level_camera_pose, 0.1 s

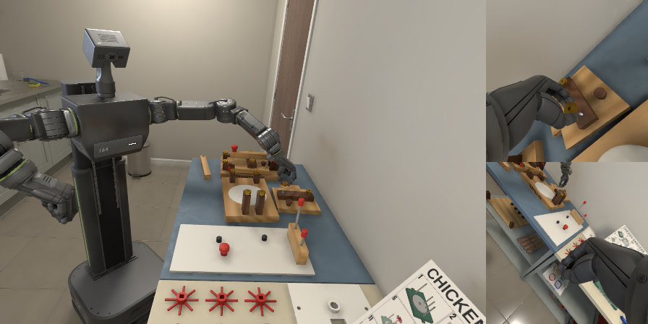R -363 395 501, 0 100 0, 95 0 31, 0, tips 12 36 103, 20 42 105, 5 43 105, -9 35 51, -18 34 46. L 223 515 988, -1 100 0, -100 -1 -3, 18, tips 13 -23 104, 20 -54 105, 5 -54 105, -9 -36 47, -18 -36 43. Base. Camera 1469, 4 41 91, 100 -10 0
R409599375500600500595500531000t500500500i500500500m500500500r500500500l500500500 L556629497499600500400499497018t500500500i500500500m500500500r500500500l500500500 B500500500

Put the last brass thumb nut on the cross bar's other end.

Rt501503500i499498499m500499500 L557633498500600500400500496003t501488496i499506498m500508497
